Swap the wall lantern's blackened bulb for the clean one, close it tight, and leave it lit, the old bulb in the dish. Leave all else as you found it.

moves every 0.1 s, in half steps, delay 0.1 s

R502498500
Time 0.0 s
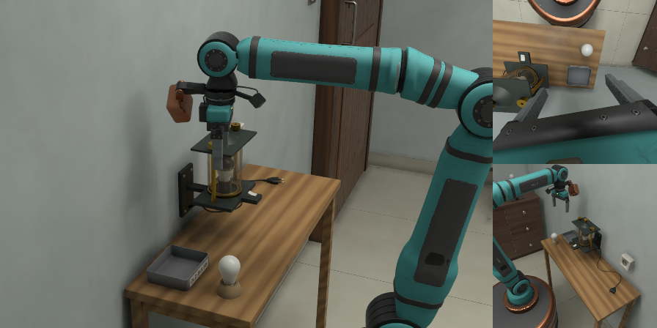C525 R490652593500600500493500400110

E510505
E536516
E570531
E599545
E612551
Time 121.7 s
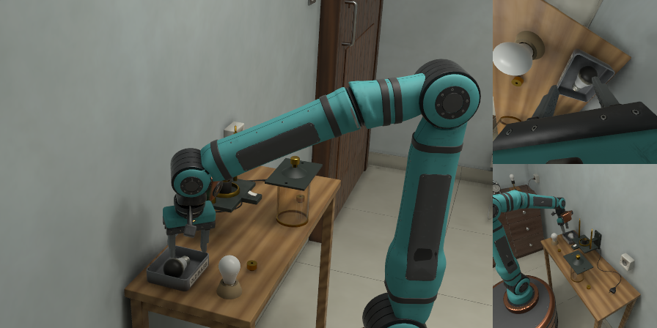C525 R473709587492598520408500460064

R594462464486376487500
R590468467490374484500
R581474472493376481500
R561488479495388482500
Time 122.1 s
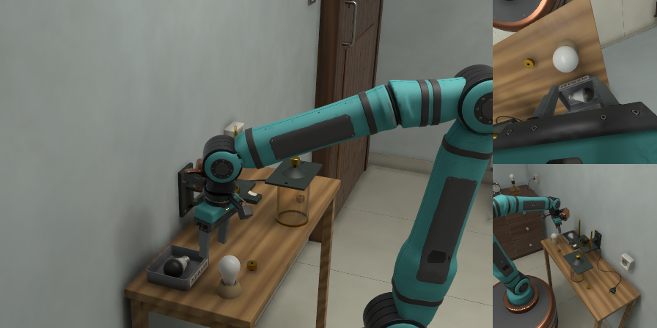C525 R488704581491599505456501410064

R536502487498404483500
R517508495500434489500
R508506497499464494500
hold
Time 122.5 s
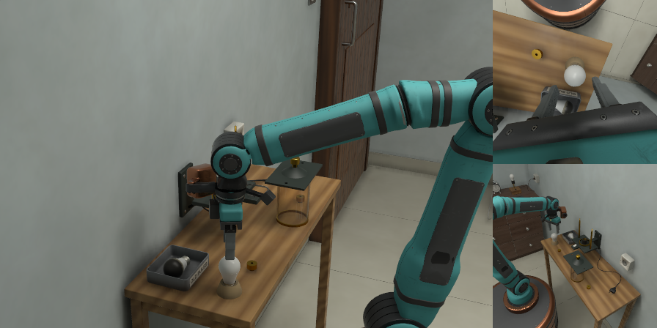C525 R496703578499600500513501401064

hold
R502498500
hold
R502506500500500500504
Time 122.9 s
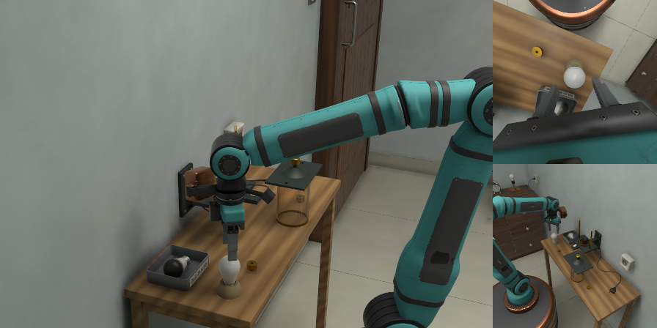C525 R496703578500600500519500402064

R502524500
R500540500
R500548500
R500546500
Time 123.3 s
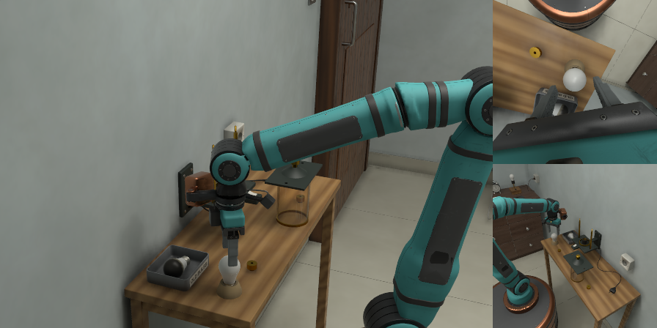C525 R496708578500600500519500402068

R502544500
R502536500
R502522500
hold
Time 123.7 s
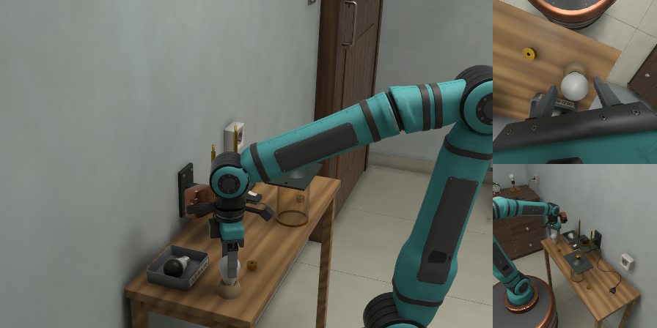C525 R496715578500600500519500402068

hold
hold
R502498500500500500495
hold
hold
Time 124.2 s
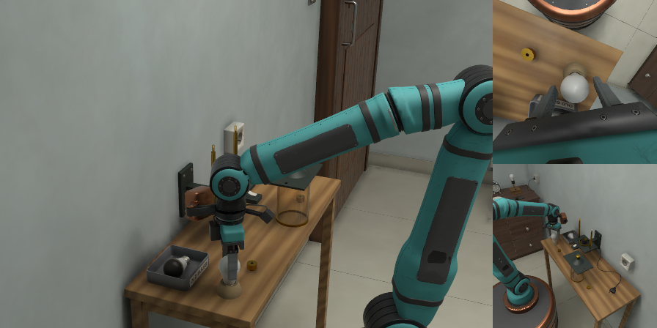C525 R496716578500600500519500402066

R502498500500500500495
hold
R502498500500500500495
hold
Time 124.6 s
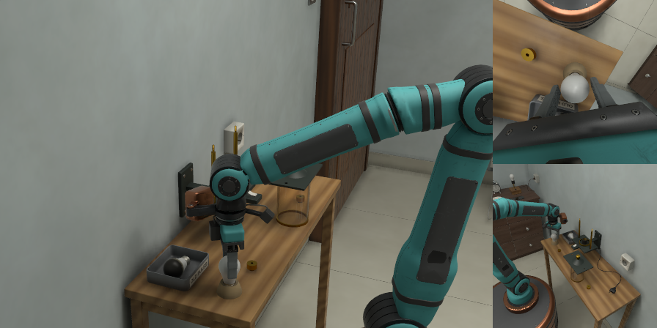C525 R496716578500600500519500402058

R500498500500500500495
hold
R500498498500500500495
R502498498
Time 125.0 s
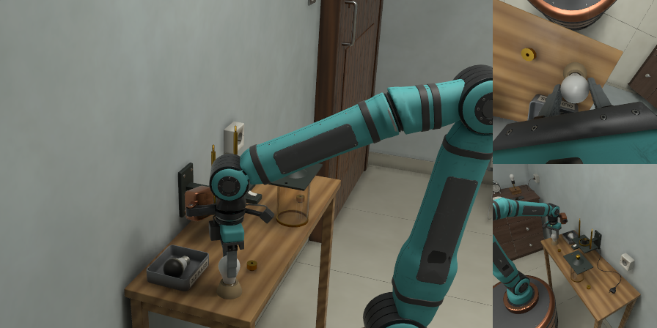C525 R496716578500600500519500402049

hold
hold
hold
R502472500
R502450502500498500500
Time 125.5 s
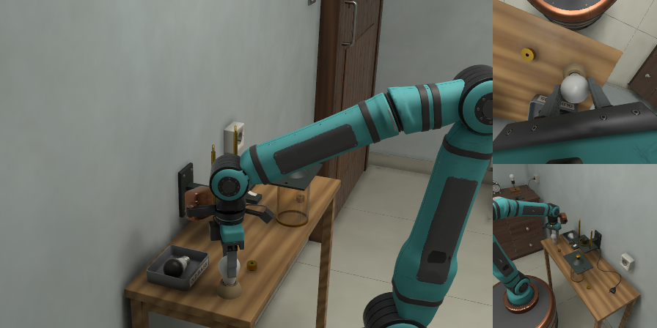C525 R496716578500600500519500402048

R504438511500482502500
R508444522500462500500
R514444550500440500500
R521438578502426501500
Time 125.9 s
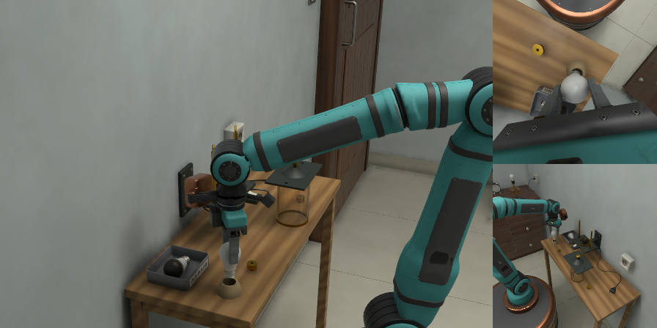C525 R496707580500600500531500405048

R529428605500416500500
R534422620502410501500
R532422629501406498500
R529420632503404500500
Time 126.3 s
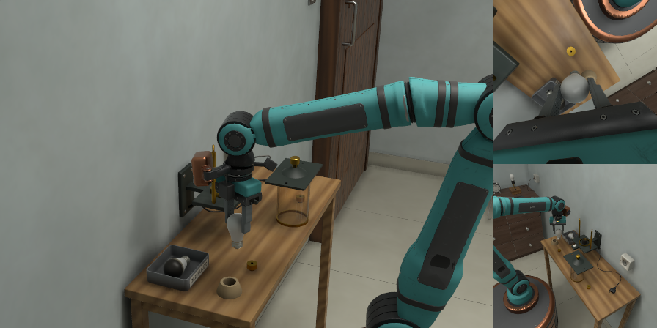C525 R501695597499600499572500430048

R523422632501402499500
R514424632502402499500
R501430630502402499500
R486434625502402499500
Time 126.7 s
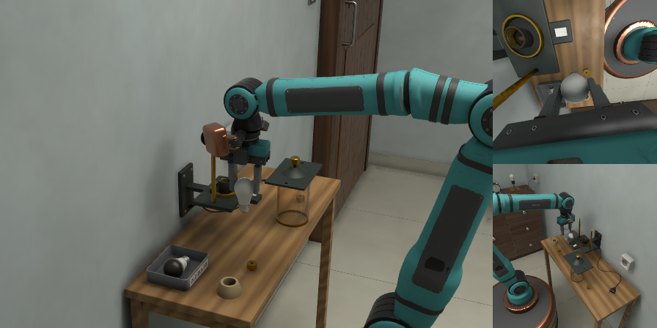C525 R504683619500600499598500479048

R470442618502402500500
R453450608502402500500
R442464591502408500500
R442478572502414499500
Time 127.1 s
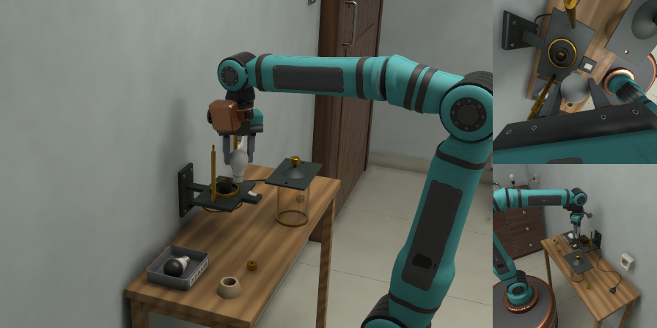C525 R498673638500600499594501535048

R457496547502428501500
R474512524502444501500
R488514509500466500500
hold
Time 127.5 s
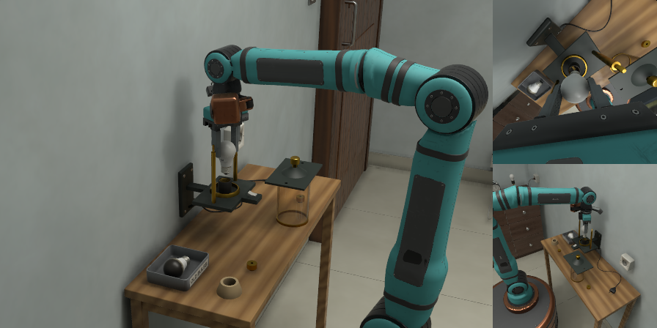C525 R491673646500600500573500569048

R501500499500494500500
R503498497
hold
R501498499
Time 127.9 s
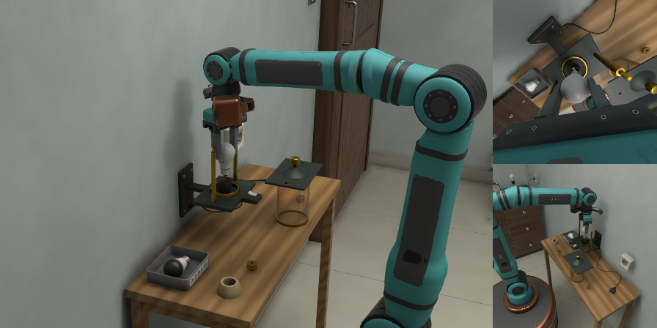C525 R491674646500600500569500572048

R501502499
R501508499
R501512499
R501512499
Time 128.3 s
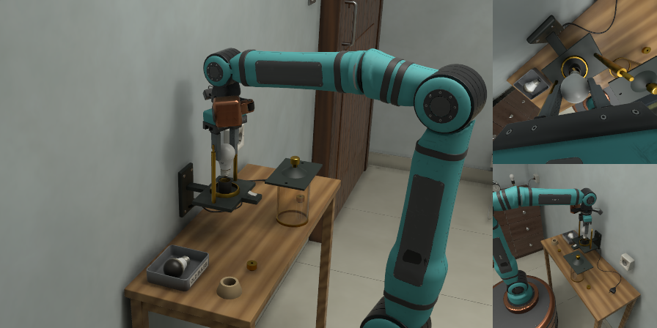C525 R491675646500600500569500572048

R501512499
R501514499
R501516499
R501516499
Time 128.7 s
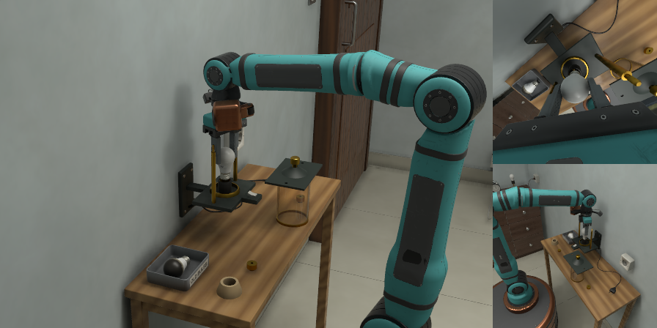C525 R491677646500600500570500572048

R501512499
hold
hold
R503502497500544500500
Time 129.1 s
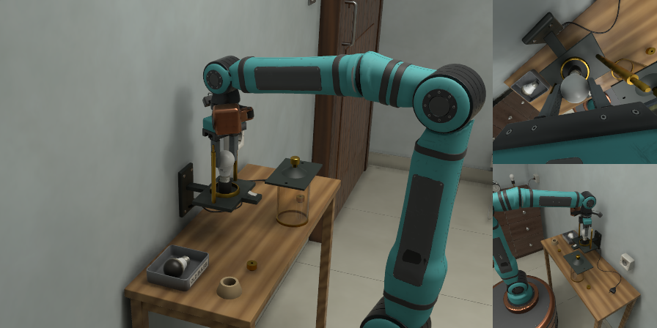C525 R491679646500600500570500572048

R503502497500590500500
R503502497500626500500
R503502500500636500500
R503502499500640500500
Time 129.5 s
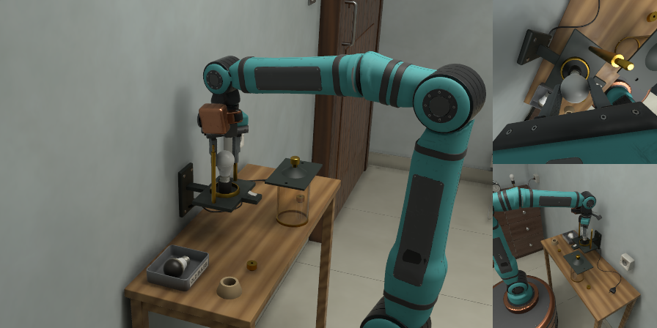C525 R491679646500600500595500532048

R502502499500640500500
R502502498500640500500
R502502498500640500500
R502502499500640500500
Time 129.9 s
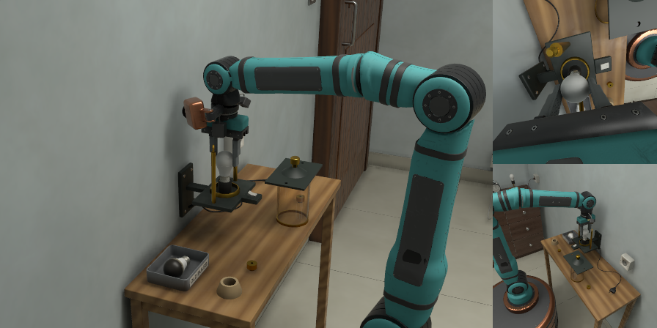C525 R491679646500600500589500454048

R502502499500642500500
R501502499500642500500
R501502498500642500500
R501502498500640500500
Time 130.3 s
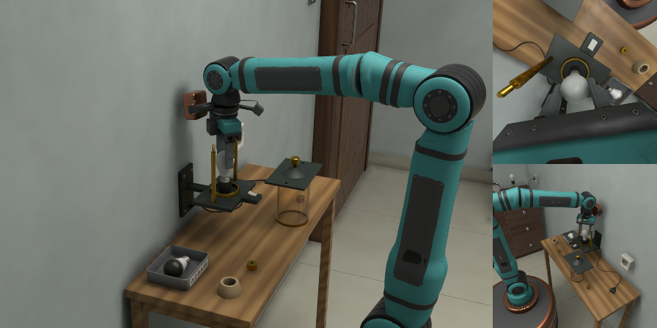C525 R491680646500600500529500404048

R502502498500640500500
R502502500500640500500
R502502500500640500500
R502502499500640500500
